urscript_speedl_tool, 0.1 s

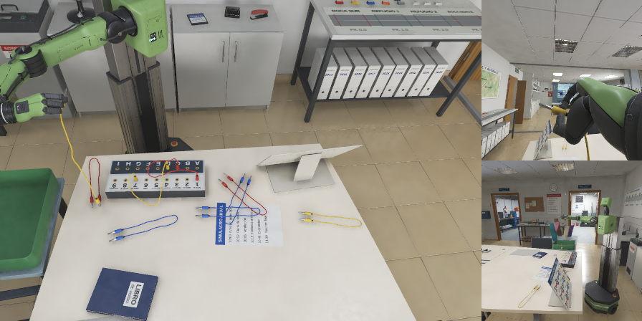R -484 763 814, 69 50 53, 69 -69 -25, 2, tips 19 34 106, 20 57 108, 7 46 62, -10 43 56. Base. Camera 1358, 6 77 63, 100 -8 0

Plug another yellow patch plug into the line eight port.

speedl(in_tool([-0.036, 0.009, 0.019, -0.19, -0.15, -0.26]), a=5)
rq_move(255)
set_thumb([0.000, 0.000, 0.000])
set_index([0.000, 0.000, 0.000])
set_middle([0.000, 0.000, 0.000])
set_ring([0.000, 0.000, 0.000])
set_base([0.000, 0.000, 0.00])
